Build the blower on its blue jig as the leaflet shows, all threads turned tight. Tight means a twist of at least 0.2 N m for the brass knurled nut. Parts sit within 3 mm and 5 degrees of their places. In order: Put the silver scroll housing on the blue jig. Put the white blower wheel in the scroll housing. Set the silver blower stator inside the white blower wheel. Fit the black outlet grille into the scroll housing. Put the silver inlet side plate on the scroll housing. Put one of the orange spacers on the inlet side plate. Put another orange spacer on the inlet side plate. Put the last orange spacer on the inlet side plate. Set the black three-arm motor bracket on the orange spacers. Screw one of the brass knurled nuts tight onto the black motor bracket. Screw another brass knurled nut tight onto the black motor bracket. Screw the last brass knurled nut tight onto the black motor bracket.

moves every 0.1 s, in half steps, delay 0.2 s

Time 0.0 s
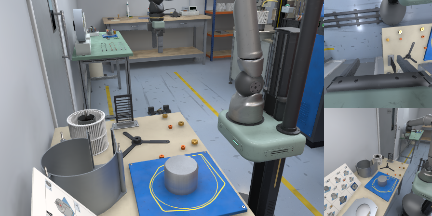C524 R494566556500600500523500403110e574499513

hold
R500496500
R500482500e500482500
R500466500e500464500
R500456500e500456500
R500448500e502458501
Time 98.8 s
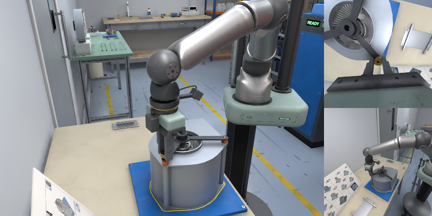C524 R500597390500600500528500404023e573516438

R498500499500614500500
R498500499500616500500e516524480
R498500501499616502500
R500500500500614500500
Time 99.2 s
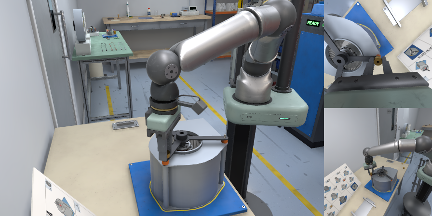C524 R500597390500600500443500418023e577521433

R500500500500614500500
R500500500499616502500e515526484
R499500502500614500500
R499500502500606500500
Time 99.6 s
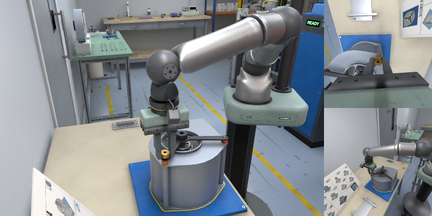C524 R500597389500600500400500492023e580526430

R501500502500566500500
R502500501500522500510
hold
hold
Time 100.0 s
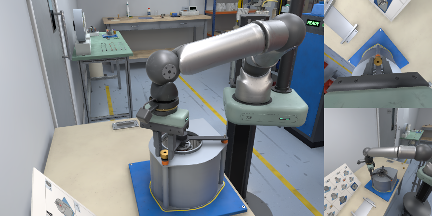C524 R500598389500600500409500543023e581528428

hold
hold
hold
R499500502500492500500
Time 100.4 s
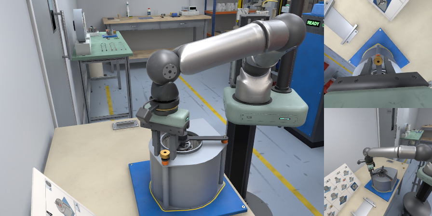C524 R500597390500600500409500542033e581528428

R499500502500450500500e498496501
R500500500500406500500
R501500498500388500500
R500498500500384500500
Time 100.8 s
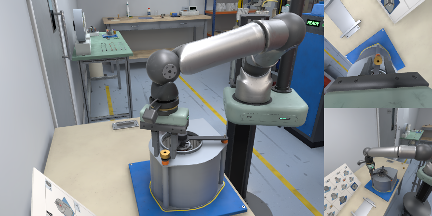C524 R500598390500600500400500506033e581527429

R499498502500384500500e490480514
R500500500500384500500
R500500500500384500500
R499498502500384500500
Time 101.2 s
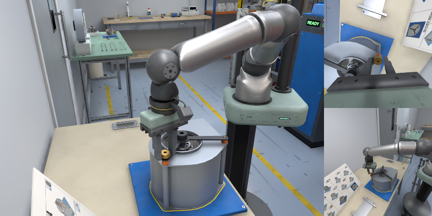C524 R500597390500600500433500426033e578521433

R500498500500384500500
R501500498500386500500e485484515
R500500500500384500500
R500500500500384500500
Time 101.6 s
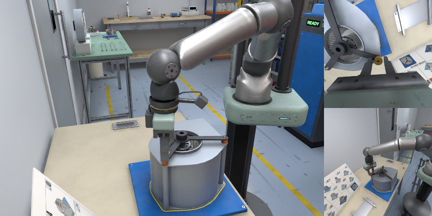C524 R500597390500600500516500401033e574516437

R500500500500384500500
R500500500500384500500
R500500500500384500500e485488516
R500500500500386500500
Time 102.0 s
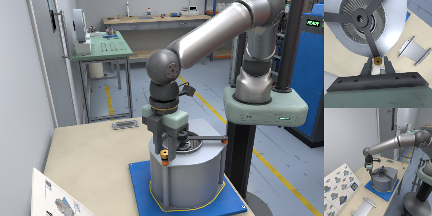C524 R500597390500600500587500451033e569512442

R500500500500384500500
R499500502500384500500
R500500500500384500500
R501500498500384500500e483492516
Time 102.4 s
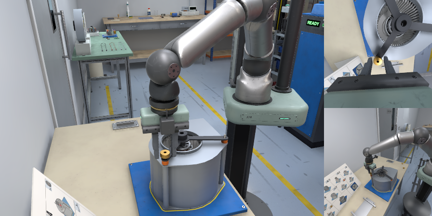C524 R500597390500600500593500538033e565509446

R500498500500384500500
R502500501500384500500
R500500500500386500500
R500500500500386500500
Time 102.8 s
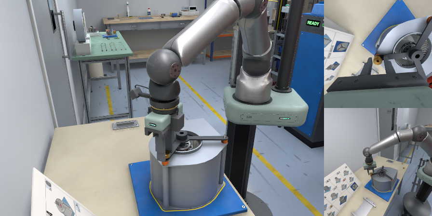C524 R500597390500600500528500596033e560508450

R500500500500384500500
R500500500500392500500
R498500499500436500500
R500500500500480500467
